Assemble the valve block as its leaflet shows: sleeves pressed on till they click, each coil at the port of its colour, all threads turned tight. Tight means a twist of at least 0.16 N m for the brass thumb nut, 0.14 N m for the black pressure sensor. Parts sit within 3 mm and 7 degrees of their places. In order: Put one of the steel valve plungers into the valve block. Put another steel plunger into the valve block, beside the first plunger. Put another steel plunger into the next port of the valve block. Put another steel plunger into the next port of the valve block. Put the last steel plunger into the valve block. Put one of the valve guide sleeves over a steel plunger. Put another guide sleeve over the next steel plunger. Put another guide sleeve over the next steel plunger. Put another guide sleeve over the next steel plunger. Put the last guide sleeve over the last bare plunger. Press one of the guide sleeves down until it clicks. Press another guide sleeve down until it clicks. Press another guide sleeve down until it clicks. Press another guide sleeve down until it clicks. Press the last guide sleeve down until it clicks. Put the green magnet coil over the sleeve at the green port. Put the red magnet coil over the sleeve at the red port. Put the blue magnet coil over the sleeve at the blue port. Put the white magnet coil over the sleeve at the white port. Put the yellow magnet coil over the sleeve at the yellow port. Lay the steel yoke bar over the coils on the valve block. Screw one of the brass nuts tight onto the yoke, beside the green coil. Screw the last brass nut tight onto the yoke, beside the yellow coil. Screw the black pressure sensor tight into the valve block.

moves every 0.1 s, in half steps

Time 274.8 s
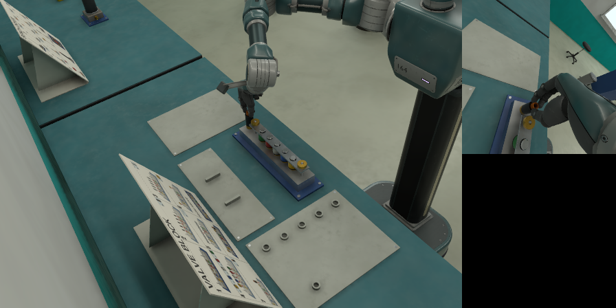C546 R491709492500600500480500598007t514532624i524555625m506552625r490542557l478541552e507647547

R504500496502612498500e494442450
R504498496500612500500e498472474
R504498496500614500500
R504500496498614500500
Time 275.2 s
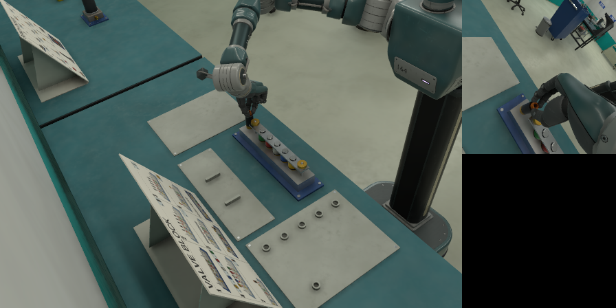C546 R492709492500600500557500582007t514532624i524555625m506552625r490542556l478542551e506640541

R502500496498614498500e506512528
R502498496498612498500t504510497r500501500
R502498496500612500500
R500498496500614500500
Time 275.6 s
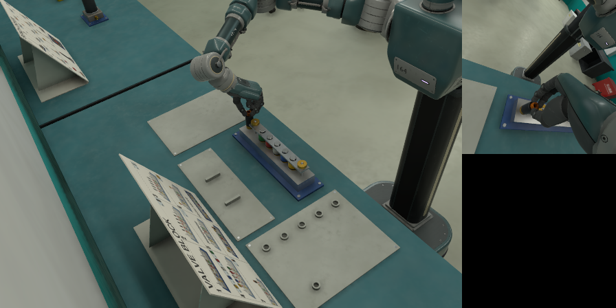C546 R492709491500600501599500515007t515532624i524555626m506552625r490543556l478542551e508643548

R500498498498614500500
R500498498498612500500e537508584
R500498498498612500500
R500498498498614502500
